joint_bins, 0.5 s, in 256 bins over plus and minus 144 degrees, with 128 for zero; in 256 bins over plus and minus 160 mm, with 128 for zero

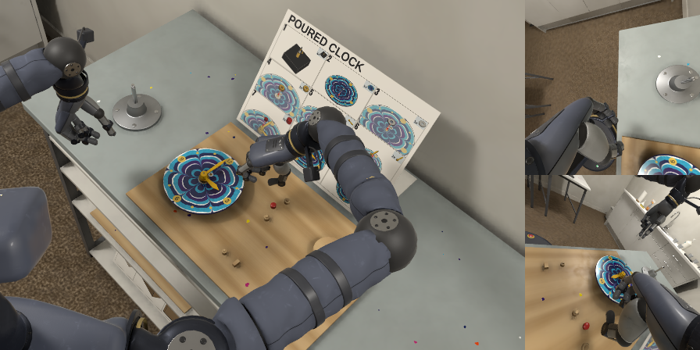R joints 98 56 -113 76 139 -65 -83, 552 -307 81, 0 3 -100, 6 100 3, 11, tips 18 28 106, 18 66 107, 6 43 74, -10 40 66, -21 39 60. L joints 88 17 -80 72 84 -100 139, 599 37 146, -5 -57 -82, -7 -81 58, 32, tips 15 -23 124, 24 -70 125, 6 -70 125, -10 -41 66, -22 -39 60. Torso joints 632. Base. Camera -191 -281 1112, 60 -2 -80, 5 -100 6

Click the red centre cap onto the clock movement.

128 135 124 137 121 145 146 30 128 128 128 128 128 128 128 128 128 128 128 128 128 128 128 128 128 128 128 128 128 128 86 128 128 128 128 128 128 128 128 128 128 128 128 128 128 128 130 128 128 128
